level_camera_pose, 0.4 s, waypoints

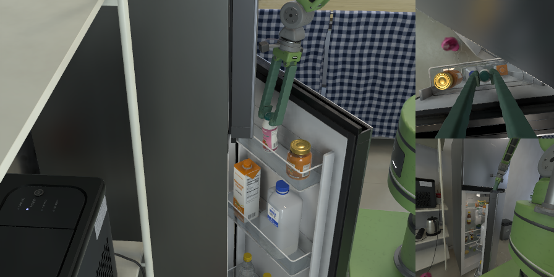R 176 1001 1529, -20 97 -13, -55 0 83, 30. Camera 1484, -1 58 82, 100 1 0
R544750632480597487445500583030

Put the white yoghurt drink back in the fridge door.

R544751632480597487445500583054
